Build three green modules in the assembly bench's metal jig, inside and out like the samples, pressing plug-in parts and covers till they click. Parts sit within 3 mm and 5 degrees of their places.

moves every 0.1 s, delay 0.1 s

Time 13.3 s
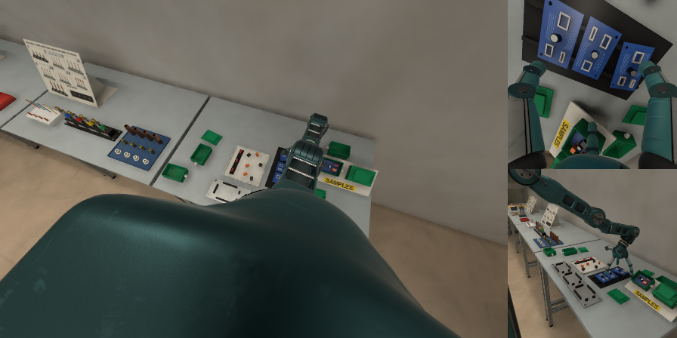C564 R557689346500600500543500590148t500416653i573542653m427542653e538606307

hold
R500500500500497500500t500506500i495497500m505497500
R500500501500493500500t500512500i490494500m510494500
R499499503500486500500t500511500i490494500m510494500
R498499505500478500500t500509500i491495500m509495500
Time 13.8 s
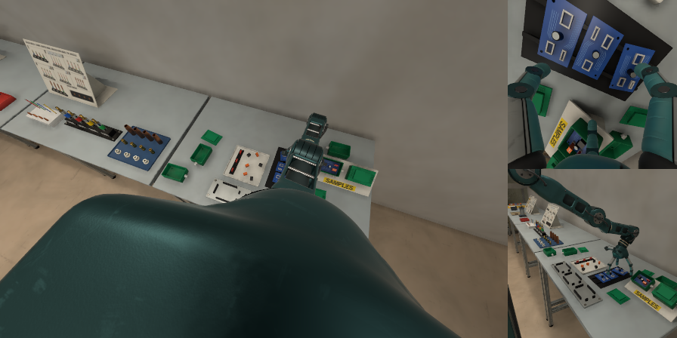C564 R557689347500600500537500593135t500425653i565538653m435538653e538605308

R498498506500472500500t500506500i491495500m509495500
R498498506500469500500t500505500i491495500m509495500
R498499505500468500500t500505500i492495500m508495500
R499498505500467499500t500507500i497498500m503498500
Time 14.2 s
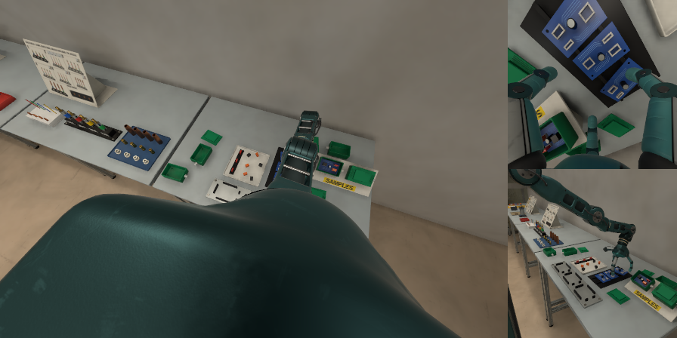C564 R557688349499600500497500600113t500433653i555532653m445532653e534605310

R498493505500467499500i501500500m499500500
R498487504500468500500t500507500i487492499m513492499
R498481502500468500500t500498500i499499500m501499500
R499475501500467500500t500500499i499500500m501500500
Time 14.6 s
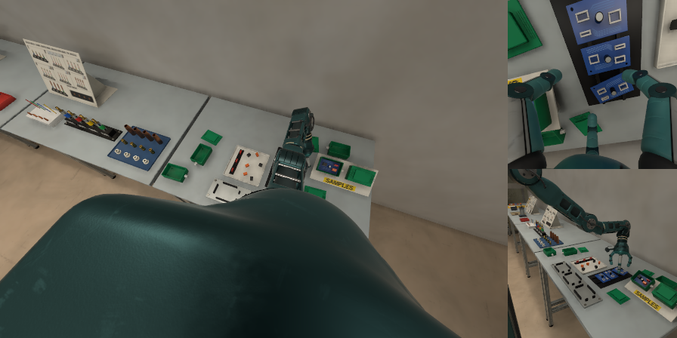C564 R556684351500600500451500587097t500440653i548528653m452528653e528613305

R501473499500468500500t500501500i505503500m495503500
R505475497500471500500
R514482491500477500500
R528489483500484500500
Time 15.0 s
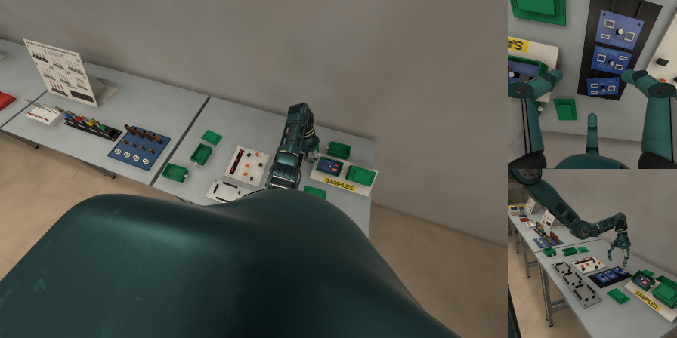C564 R557674350500600500419499558101t500441653i551529653m449529653e524622298

R539496475500491500500
R546499471500495500500
R549501469500496499500
R549502469500497499500
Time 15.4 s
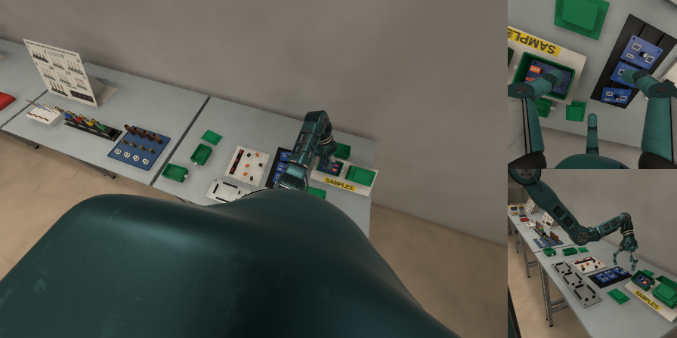C564 R574672340499600500412499547101t500441653i551529653m449529653e529626291

R548502469500497500500
R549502469500497500500
R548502470500497499500
R546501472500497499500
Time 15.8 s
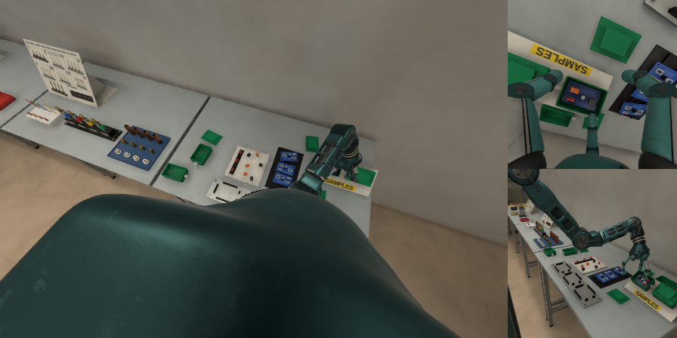C564 R595673327499600500410499543101t500441653i551529653m449529653e538627284

R537500477
R525500484500499499500
R512500492
R504500497
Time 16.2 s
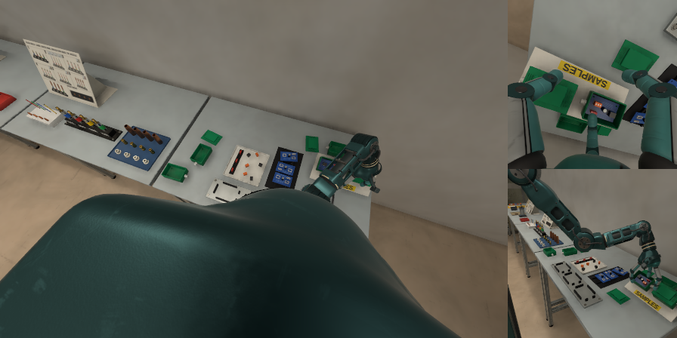C564 R608673318500600500409500541101t500441653i551529653m449529653e545626280

hold
R500500500500500500500
hold
B504500501
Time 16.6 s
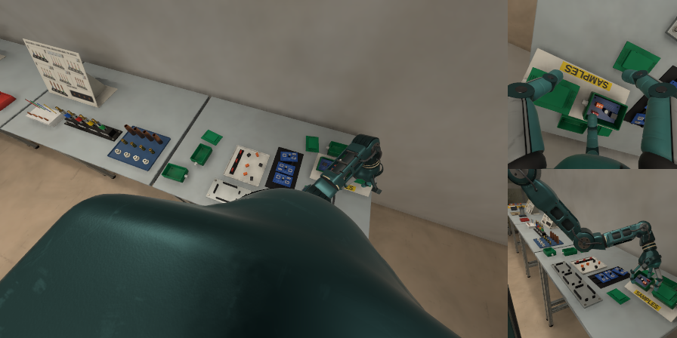C564 R609673318500600500409500541101t500441653i551529653m449529653e545625280

B514500502
B529500504
B542500507
B553500509
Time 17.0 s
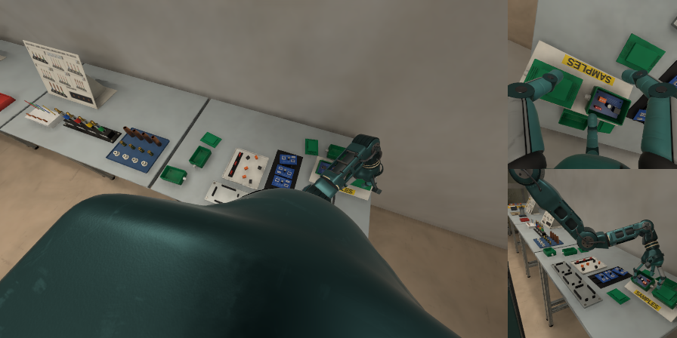C564 R609672319500600501409500541101t500441653i551529653m449529653e546626280

B560501510
B563501511
B562501510
B557500508
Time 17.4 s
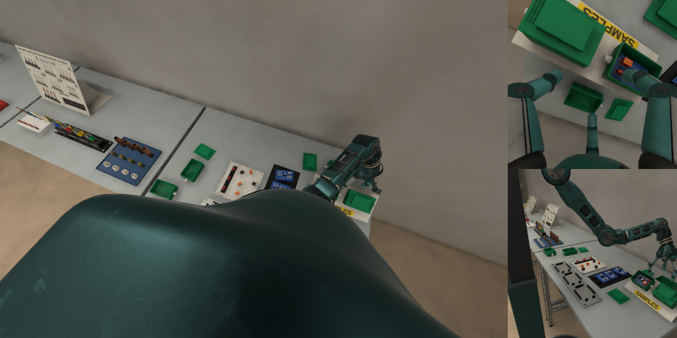C564 R609673317500600500409500541101t500441653i551529653m449529653e544625276

B549500507
B537500506
B524500505
hold
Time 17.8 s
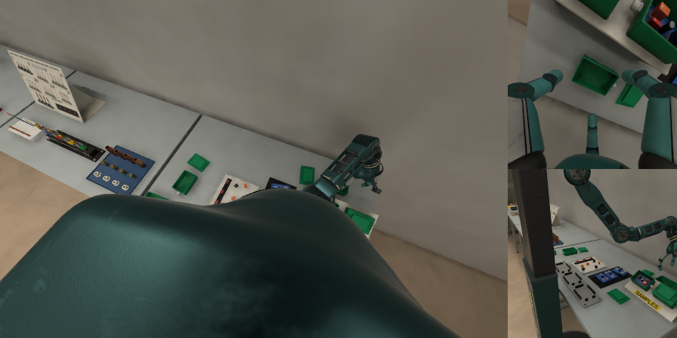C565 R608673317500600500409500541101t500441653i551529653m449529653e544625277

hold
hold
hold
hold
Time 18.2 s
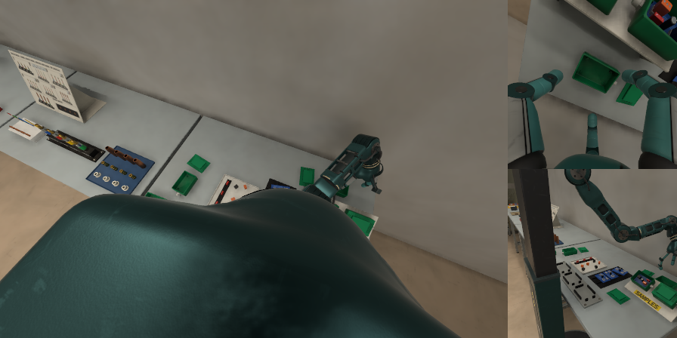C564 R609673318500600500409500541101t500441653i551529653m449529653e546625281

hold
hold
hold
hold
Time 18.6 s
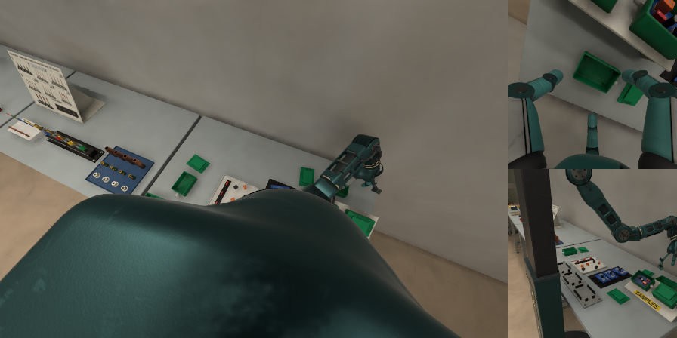C564 R609673317500600500409500541101t500441653i551529653m449529653e545625279

R499503499
R500509500
R500519501
R500526501
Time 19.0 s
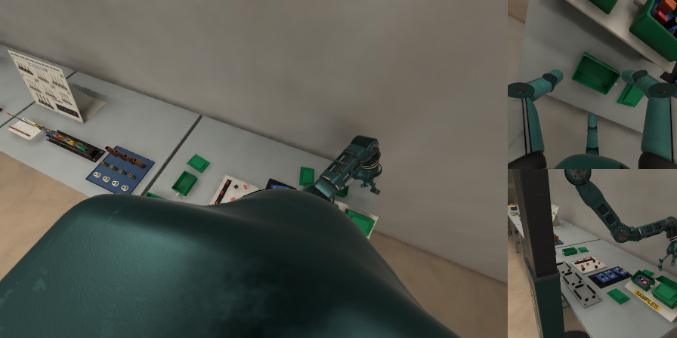C564 R609675318500600500409500541101t500441653i551529653m449529653e545626280

R499530501
R499528500
R499521500
R500513500
